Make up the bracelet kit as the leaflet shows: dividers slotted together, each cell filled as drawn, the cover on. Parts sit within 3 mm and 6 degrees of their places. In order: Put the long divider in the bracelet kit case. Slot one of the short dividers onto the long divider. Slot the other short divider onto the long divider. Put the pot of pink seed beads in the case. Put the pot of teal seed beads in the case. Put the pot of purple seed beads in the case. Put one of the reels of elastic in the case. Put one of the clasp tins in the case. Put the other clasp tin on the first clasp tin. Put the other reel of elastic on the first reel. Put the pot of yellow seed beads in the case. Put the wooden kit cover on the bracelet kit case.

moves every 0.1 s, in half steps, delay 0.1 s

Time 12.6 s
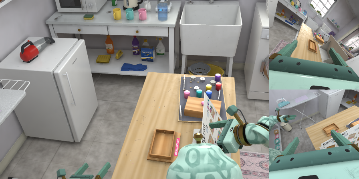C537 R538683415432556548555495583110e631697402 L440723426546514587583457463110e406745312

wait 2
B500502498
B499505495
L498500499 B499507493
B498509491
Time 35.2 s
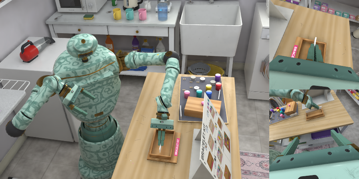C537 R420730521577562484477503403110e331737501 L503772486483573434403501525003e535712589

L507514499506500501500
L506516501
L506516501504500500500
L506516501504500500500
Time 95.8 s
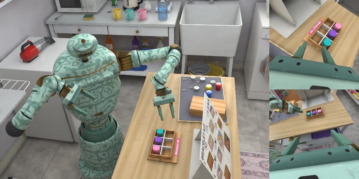C537 R420730521577562484477504403110e331737501 L519768531515573434402500478052e544726630

L564508594503474502500
L567508593503474502500
L567508593504476500500e462530587
L566508595504476500500e455538587
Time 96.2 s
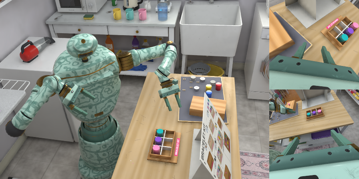C537 R420730521577562484477504403110e331737501 L530768548525574438408500462052e539731652

L561508594503476502500
L558508597503476502500
L556510600503476502500
L554508599503476502500e433528570
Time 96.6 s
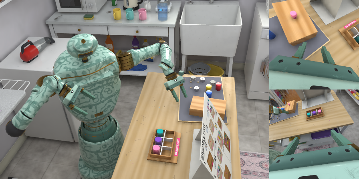C537 R420730521577562484477503403110e331737501 L544769571536576445417500445052e528739670

L550508602503474502500e430528564
L547508604503474502500
L546506606502474501500
L544506605502474501500
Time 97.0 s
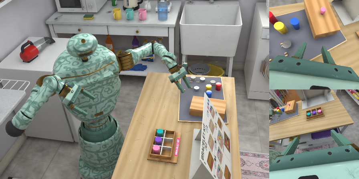C537 R420730521577562484477503403110e331737501 L554769593544577454428500431052e514744684

L544508605503474502500e427508539
L548508603502474504500e432506535
L550506602501474503500e439502527
L551506600502476501500e446498522
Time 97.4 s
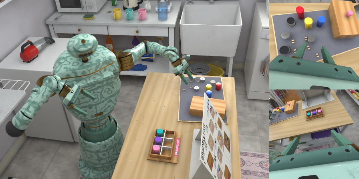C537 R420730521577562484477503403110e331737500 L562770612551578462440500420052e500746692

L551506598503476502500e454494520
L544506585502478501500e462494515
L538506567501482503500e467498514
L522506538502490501500
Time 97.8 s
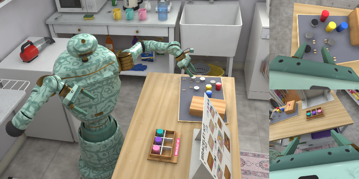C537 R420730521577562484477503403110e331737501 L572770634556579473456500410052e493746695

L511504513
hold
hold
L504522498500500500494
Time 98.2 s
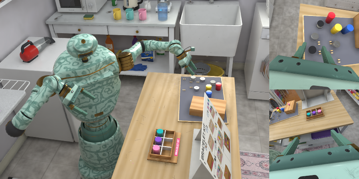C537 R420730521577562484477503403110e331737501 L574770638556579475459500409052e493746695

L504540498
L503544499
L503538502
L502530501
